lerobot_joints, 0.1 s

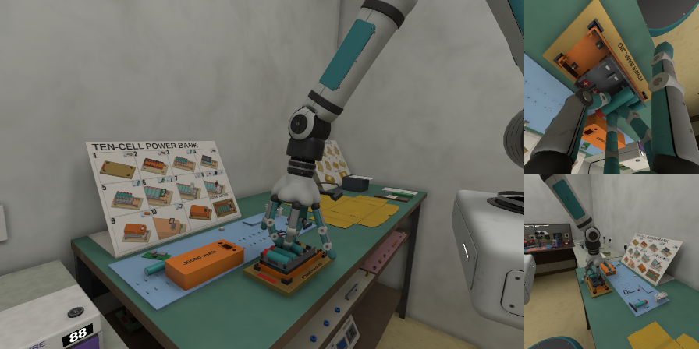R joints -1 16 133 16 27 -96, 460 41 70, 9 13 -99, 12 98 14, 16, tips 0 -16 147, 94 -30 144, 9 13 147, -9 14 146, -90 -29 145. Torso joints 647. Base. Camera 221 526 305, 53 -83 -16, -84 -54 3
{"j1.pos": -1.2, "j2.pos": 15.6, "j3.pos": 132.9, "j4.pos": 16.3, "j5.pos": 27.0, "j6.pos": -95.7, "grip.pos": 10, "thumb_x.pos": 0.0, "thumb_y.pos": -16.1, "thumb_z.pos": 146.7, "index_x.pos": 94.3, "index_y.pos": -30.5, "index_z.pos": 143.6, "middle_x.pos": 9.1, "middle_y.pos": 13.1, "middle_z.pos": 146.6, "ring_x.pos": -9.5, "ring_y.pos": 13.6, "ring_z.pos": 146.4, "little_x.pos": -89.6, "little_y.pos": -29.1, "little_z.pos": 144.7, "t1.pos": 646.8, "forward.pos": 0.0, "left.pos": 0.0, "turn_left.pos": 0.0}

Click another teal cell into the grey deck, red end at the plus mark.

{"j1.pos": -1.0, "j2.pos": 17.4, "j3.pos": 130.6, "j4.pos": 15.1, "j5.pos": 30.7, "j6.pos": -94.4, "grip.pos": 1, "thumb_x.pos": 0.0, "thumb_y.pos": -7.3, "thumb_z.pos": 141.8, "index_x.pos": 98.7, "index_y.pos": -32.4, "index_z.pos": 140.1, "middle_x.pos": 5.9, "middle_y.pos": 6.1, "middle_z.pos": 143.0, "ring_x.pos": -6.6, "ring_y.pos": 6.9, "ring_z.pos": 143.1, "little_x.pos": -89.4, "little_y.pos": -29.0, "little_z.pos": 144.8, "t1.pos": 646.8, "forward.pos": 0.0, "left.pos": 0.0, "turn_left.pos": 0.0}
